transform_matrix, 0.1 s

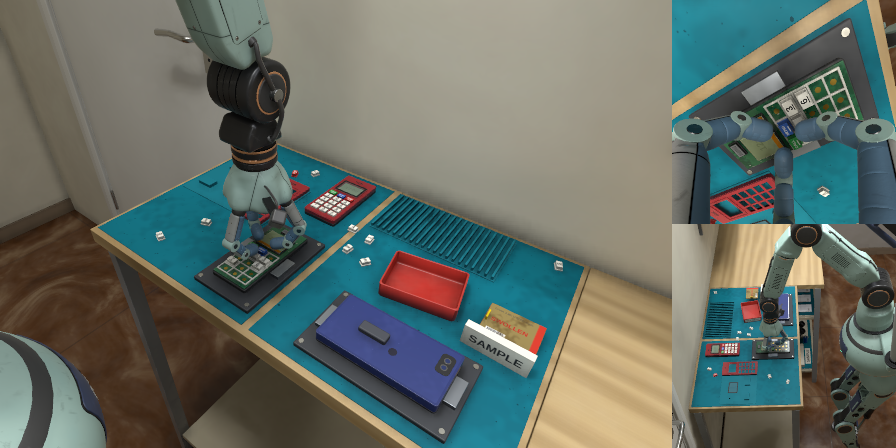R 389 -3 34, 0 0 -100, -51 86 0, 24, tips 0 -20 132, 17 10 133, -17 10 133. Base. Camera 34 -376 471, 66 44 -61, 58 -81 4
matrix: -0.862 -0.506 0.000 0.389 -0.506 0.862 0.003 -0.003 -0.002 0.002 -1.000 0.034; gripper: 0.024; thumb: 0.000 -0.020 0.132; index: 0.017 0.010 0.133; middle: -0.017 0.010 0.133
base: 0.000 0.000 0.000

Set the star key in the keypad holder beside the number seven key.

matrix: -0.865 -0.502 0.000 0.389 -0.502 0.865 0.003 -0.002 -0.001 0.002 -1.000 0.040; gripper: 0.023; thumb: 0.000 -0.020 0.133
